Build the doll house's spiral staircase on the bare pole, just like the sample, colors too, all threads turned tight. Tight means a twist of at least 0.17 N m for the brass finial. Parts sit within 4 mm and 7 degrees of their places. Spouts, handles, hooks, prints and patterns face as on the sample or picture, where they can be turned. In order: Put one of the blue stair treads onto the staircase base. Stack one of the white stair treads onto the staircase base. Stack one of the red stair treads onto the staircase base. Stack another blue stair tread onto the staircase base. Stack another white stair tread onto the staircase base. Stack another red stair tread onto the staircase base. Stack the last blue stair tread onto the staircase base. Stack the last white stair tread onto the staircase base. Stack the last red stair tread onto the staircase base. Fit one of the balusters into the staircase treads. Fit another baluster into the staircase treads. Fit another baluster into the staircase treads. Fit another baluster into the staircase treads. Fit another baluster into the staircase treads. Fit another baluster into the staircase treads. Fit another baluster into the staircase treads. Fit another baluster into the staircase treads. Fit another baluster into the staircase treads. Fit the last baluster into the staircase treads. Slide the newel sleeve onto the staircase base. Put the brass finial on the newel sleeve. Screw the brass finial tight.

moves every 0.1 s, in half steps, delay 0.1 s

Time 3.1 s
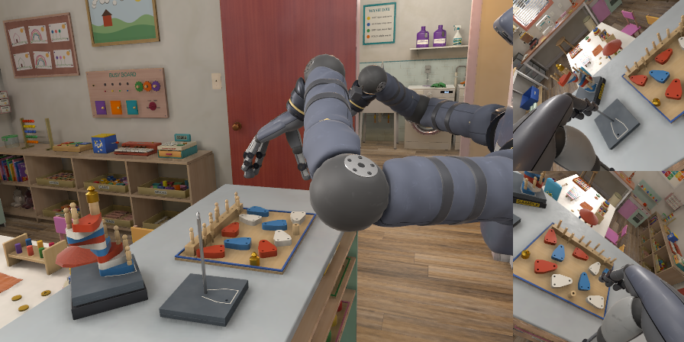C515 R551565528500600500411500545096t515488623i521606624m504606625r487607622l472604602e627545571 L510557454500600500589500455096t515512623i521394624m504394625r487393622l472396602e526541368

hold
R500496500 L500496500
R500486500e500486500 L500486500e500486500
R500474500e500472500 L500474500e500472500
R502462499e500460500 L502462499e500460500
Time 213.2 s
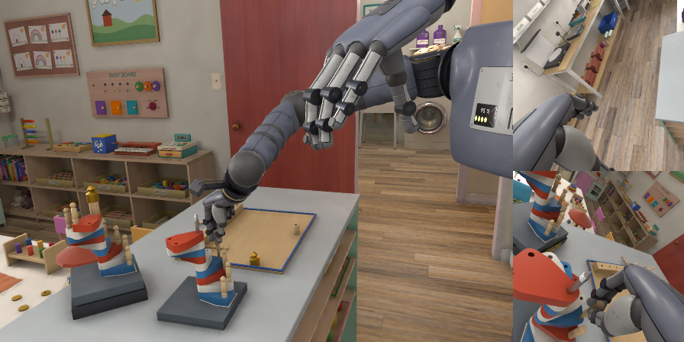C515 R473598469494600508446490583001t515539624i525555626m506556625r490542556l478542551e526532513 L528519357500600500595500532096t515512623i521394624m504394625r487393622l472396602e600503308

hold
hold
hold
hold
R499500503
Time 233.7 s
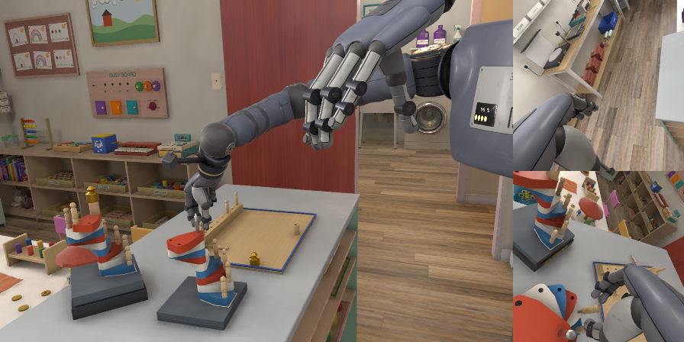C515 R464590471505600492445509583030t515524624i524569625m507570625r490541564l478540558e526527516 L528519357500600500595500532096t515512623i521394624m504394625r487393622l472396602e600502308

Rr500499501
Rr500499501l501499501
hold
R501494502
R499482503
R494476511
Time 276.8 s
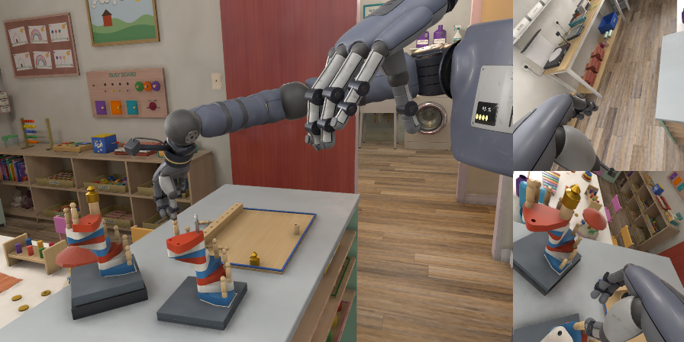C515 R447582470505599491445510583029t515526624i524569626m506569625r490540566l479539559e522526503 L528519357500600500595500532096t515512623i521394624m504394625r487393622l472396602e600502308

Rt499500500
hold
hold
Rt499499501
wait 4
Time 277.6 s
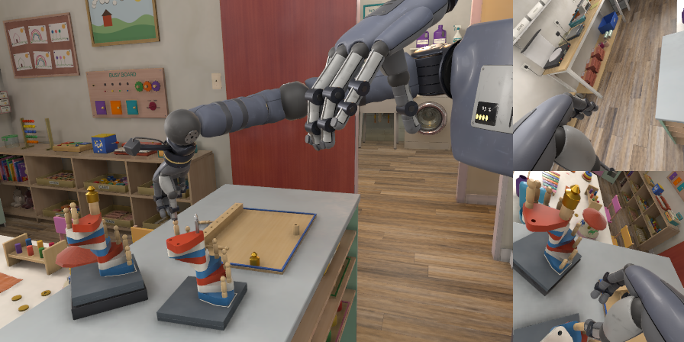C515 R447582470505599491445510583031t515524625i524569626m506569625r490540566l479539559e522526503 L528519357500600500595500532096t515512623i521394624m504394625r487393622l472396602e600502308

hold
hold
hold
Rt500503499
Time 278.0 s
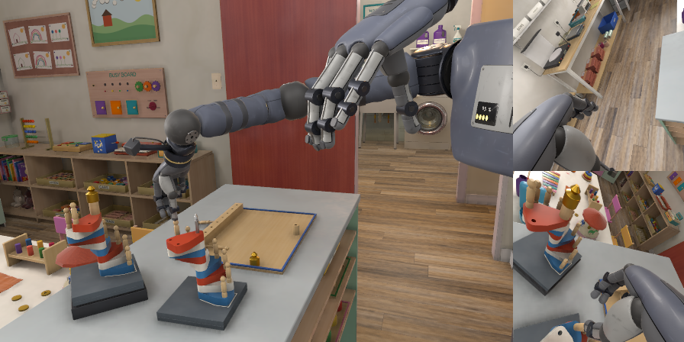C515 R447582469505599491445510583031t514523625i524569626m506569625r490540566l479539559e522526503 L528519357500600500595500532096t515512623i521394624m504394625r487393622l472396602e600502308

hold
R501508502
R500496500t500502500i500498500m500499500
R501492497503500501500
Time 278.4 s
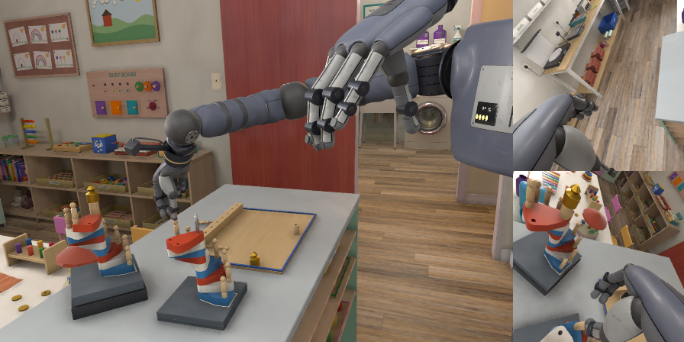C515 R447582470505599491445510583029t515525624i524569626m506569625r490540566l479539559e522526502 L528519357500600500595500532096t515512623i521394624m504394625r487393622l472396602e600502308

R505492491505498502500t501506499i500496499m500497499r500500499l500500499
R513492486509500505500t501511498i499494499m500495499r500500497l501500497
R519492479509500507500t500499500i500499500m500501500r500500501l500500501
R517494480509500507500t500501500i500499500m500499500r500500501l500500501
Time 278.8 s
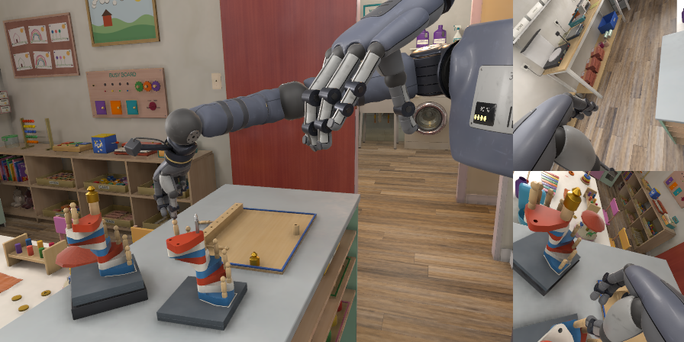C515 R448581468504600495445506583020t516531623i524565625m506567624r490540565l479539558e522525502 L528519357500600500595500532096t515512623i521394624m504394625r487393622l472396602e600502308

R512498486508500503500t499494501i500503500m500501501
R506498493503500503500t500497501i500502500
hold
hold
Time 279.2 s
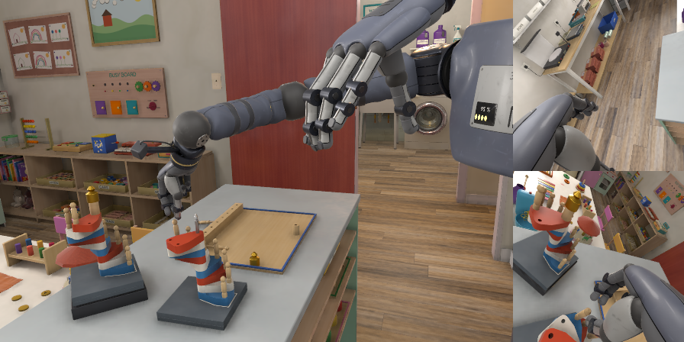C515 R451579465499600500445500583024t515528624i523566625m506567625r490540566l479539559e522526501 L528519357500600500595500532096t515512623i521394624m504394625r487393622l472396602e600502308

R500500500
hold
R499510498
R497524499t500502500m500499500
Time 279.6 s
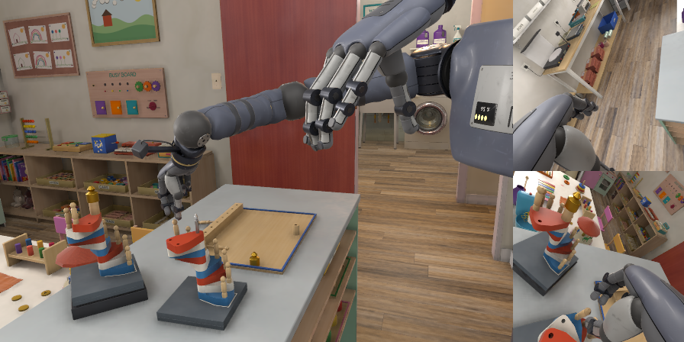C515 R451580465499600500445500583024t515527624i523566625m506567625r490540566l479539559e522526501 L528519357500600500595500532096t515512623i521394624m504394625r487393622l472396602e600502308

R497526499t500506500i500496500m500495500
R497520499
R500510500500500500500t500505500m500495500
Rt500504500i500496500m500495500
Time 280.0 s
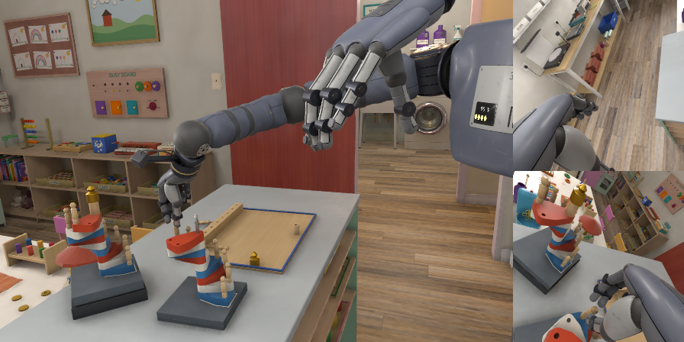C515 R450585465500600500445500583014t515533624i523562625m506562625r490540566l479539559e522528500 L528519357500600500595500532096t515512623i521394624m504394625r487393622l472396602e600502308

Rt500504500i500496500m500495500
Rt500504500i500496500m500495500
Rt500505500i500496500m500495500
Rt499500500i500496500m501500500
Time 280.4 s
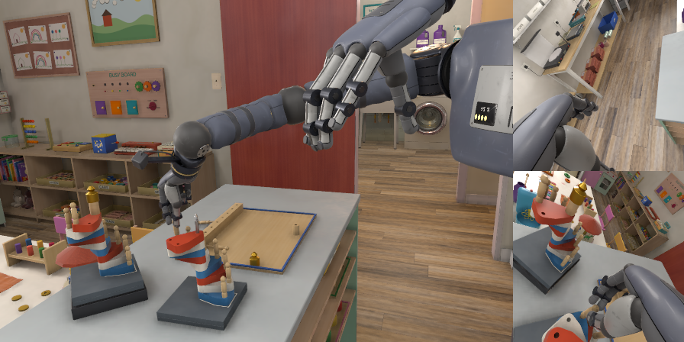C515 R450585465500600500445500583007t515536625i523558625m506557626r490540566l479539559e522528500 L528519357500600500595500532096t515512623i521394624m504394625r487393622l472396602e600502308

Ri500496500
R499500498t500500499i500495500
Rt501506499i500500499m499496499
R498500496t502512497i499499499m499494498r500500498l500501499
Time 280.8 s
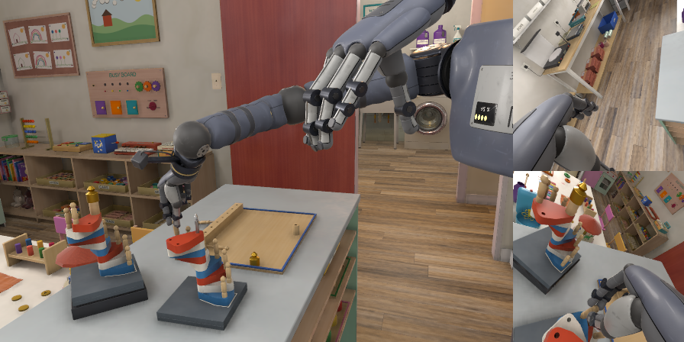C515 R450585465500600500445500583006t515535625i524554626m507558626r490540566l479539559e522528500 L528519357500600500595500532096t515512623i521394624m504394625r487393622l472396602e600502308

Rm499495498r500500497l501500497
Rt501510497i499497499l501501497
Ri499495498m500495498r500500497
Rr500500497l501501498
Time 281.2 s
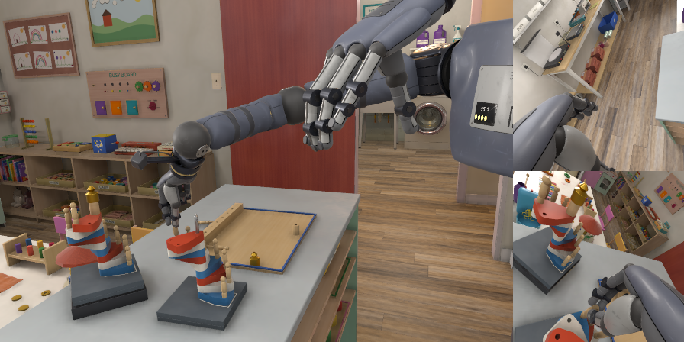C515 R450585464500600500445500583003t516538625i523556625m506557626r490540563l479540556e522528499 L528519357500600500595500532096t515512623i521394624m504394625r487393622l472396602e600502308

Rl500500498
R500496500t500510497r500500497l500500498
R500490500
R500484500r500501497l500501498
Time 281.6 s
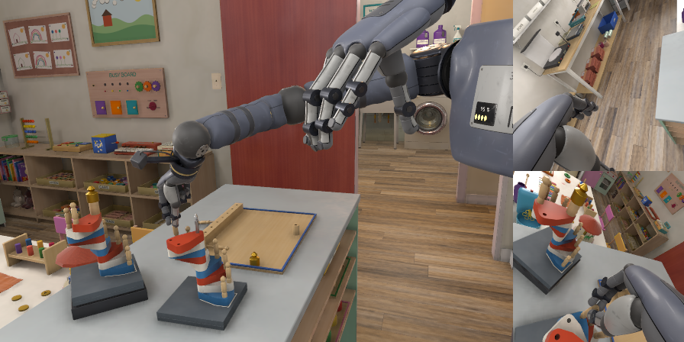C515 R450584464500600500445500583003t515538625i523556625m506557626r490540560l479540554e522528499 L528519357500600500595500532096t515512623i521394624m504394625r487393622l472396602e600502308

R500478500
R501476502m500494497l500501498
R501478502r499501499
R500484500t500510496r499501499l500501499
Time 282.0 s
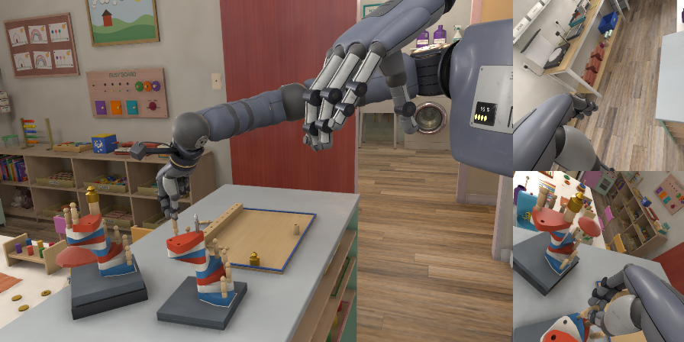C515 R450580464500600500445500583003t515538625i523556625m507557626r490541557l479541552e522526500 L528519357500600500595500532096t515512623i521394624m504394625r487393622l472396602e600502308

R500488500t500511496
Rr500501499
Rm499493497
Rr500501499
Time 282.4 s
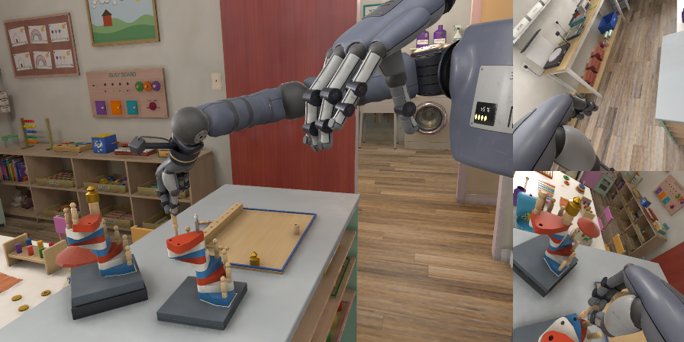C515 R450578464500600500445500583003t515538624i523555625m507557625r490542556l478542551e522525500 L528519357500600500595500532096t515512623i521394624m504394625r487393622l472396602e600502308

Rt500512496
R502498499i499495498
R506498498502500506500
R510500498503500512500e503498516
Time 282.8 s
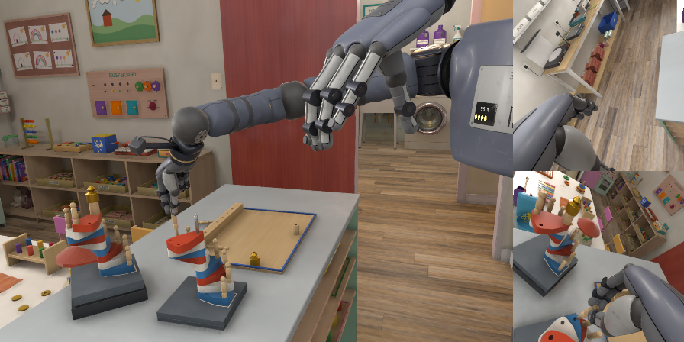C515 R450577464499600500445500583003t515538624i523555625m506556625r490543556l478542551e522525500 L528519357500600500595500532096t515512623i521394624m504394625r487393622l472396602e600502308

R510504498502500510500
R504506500
R500510500
R500514500
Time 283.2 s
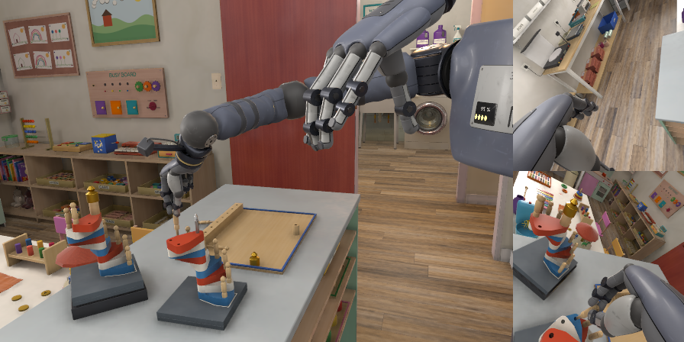C515 R451579464494600501445495583003t515538624i523555625m506556625r490543556l478542551e522526502 L528519357500600500595500532096t515512623i521394624m504394625r487393622l472396602e600502308

R500514500
R501512502
R500512500
R498516501
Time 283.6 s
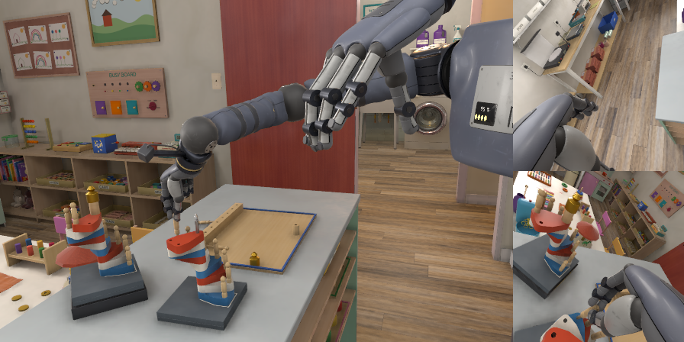C515 R451581464494600501445495583003t515538624i523555625m506556625r490543556l478542551e522527502 L528519357500600500595500532096t515512623i521394624m504394625r487393622l472396602e600502308

R498512501
hold
R502500499
hold
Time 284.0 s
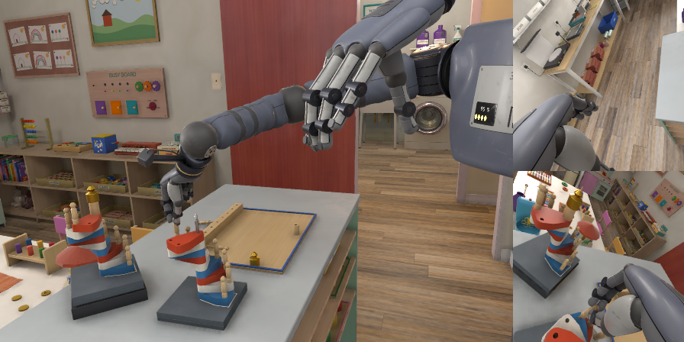C515 R451583464494600501445495583003t515538624i523555625m506556625r490543556l478542551e523528502 L528519357500600500595500532096t515512623i521394624m504394625r487393622l472396602e600502308

Rt500511497i499496499
Rt500505499i500498500m500497499
R500498500t500499500i500501500m500501500
R499494498497500497500t500498500i500502500m500502500
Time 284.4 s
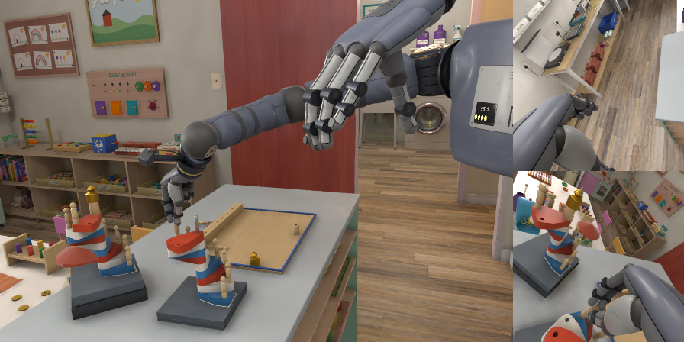C515 R451583464494600501445495583004t515538625i524556625m506557626r490543556l478542551e523528502 L528519357500600500595500532096t515512623i521394624m504394625r487393622l472396602e600502308

R498490501492500492500t500497500i500503500m500503500
R497486503488500488500t500496500i500504500m500504500
R497480503487500484500t500491500i500510500m500509500r500498502l500499501
R498484501490500487500t500490499i500511500m500510499r500498506l500498505
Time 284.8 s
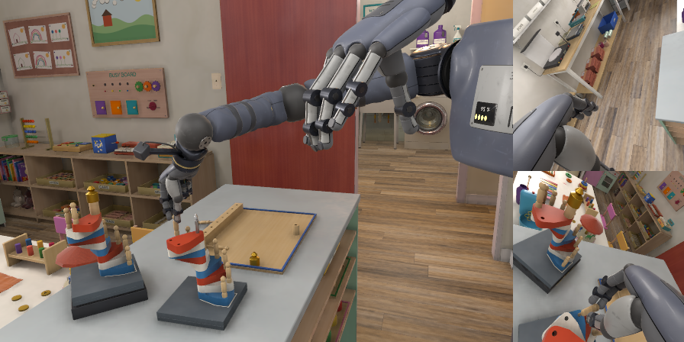C515 R451581464501600495445504583012t515534625i524560625m506561626r490543556l478542551e522527502 L528519357500600500595500532096t515512623i521394624m504394625r487393622l472396602e600502308

R500492500i500509500r500500505l500499503
Rt500496500m500503500r500499503l501499505
Ri500501500r500500502l501499504
Rr500500502
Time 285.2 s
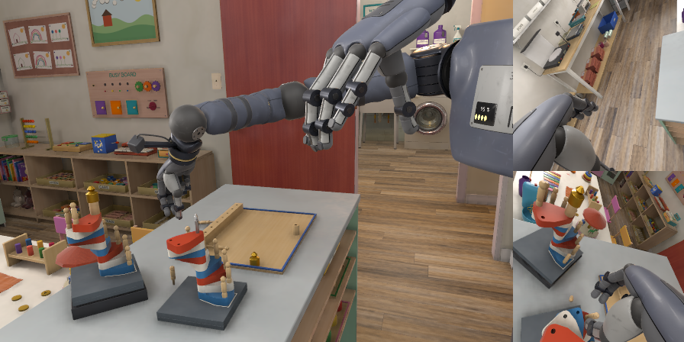C515 R451579464505600492445509583030t515525624i524570625m506570625r490541561l478540556e522526502 L528519357500600500595500532096t515512623i521394624m504394625r487393622l472396602e600502308

Rr500500502l500499502
Rr500500502
Rr500500502l500500501
Rr500500502
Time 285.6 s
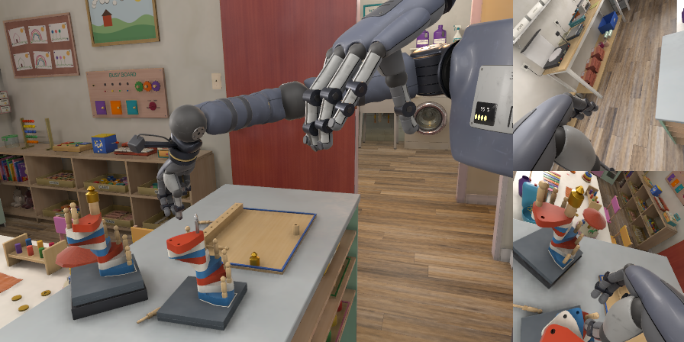C515 R451579464505600492445509583030t515524625i524570625m506569625r490541564l478539559e522526502 L528519357500600500595500532096t515512623i521394624m504394625r487393622l472396602e600502308

hold
hold
R500490500
R500478500
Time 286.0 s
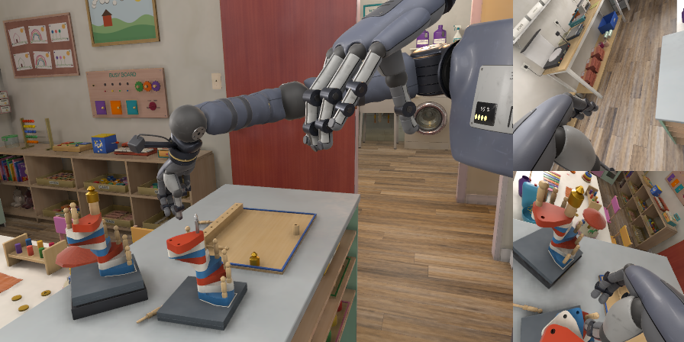C515 R451579464505600492445509583030t515524625i524570625m506569625r490541565l478539559e522526502 L528519357500600500595500532096t515512623i521394624m504394625r487393622l472396602e600502308

R500456500
R500436500
R500436500e497468503
R502454499e496472500
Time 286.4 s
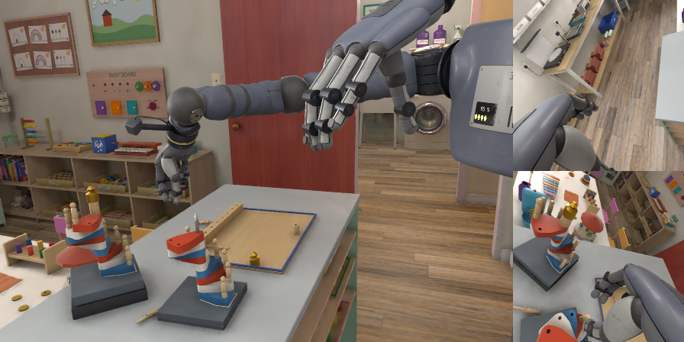C515 R451569464505600492445509583030t515525625i524570625m506569625r490541565l478539559e522522502 L528519357500600500595500532096t515512623i521394624m504394625r487393622l472396602e600502308

R500476500
R500492500
hold
hold
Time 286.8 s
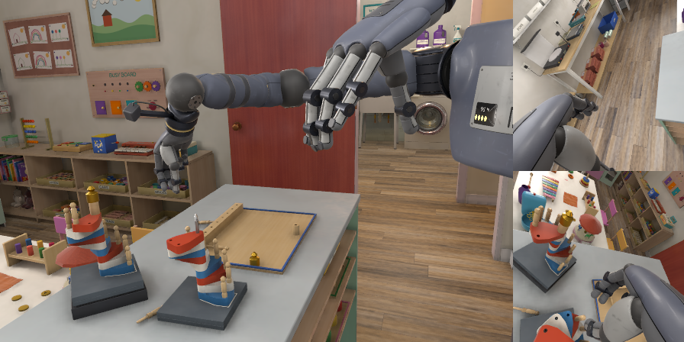C515 R451564464505600492445509583030t515525625i524570625m506569625r490541565l478539559e521518503 L528519357500600500595500532096t515512623i521394624m504394625r487393622l472396602e600502308

hold
B500500496
B500500488
B500500475
R500500504 L497500503 B500500463
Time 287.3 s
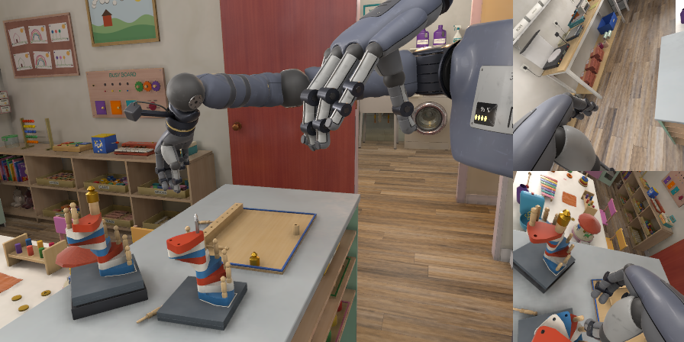C515 R451564466505600492446509584030t515524625i524570625m506569625r490541565l478539559e522518504 L527519358500600500595500530096t515512623i521394624m504394625r487393622l472396602e598502309

R499500507 B500500453
L499498507 B500500445
R502500504 B500500437
B500500430
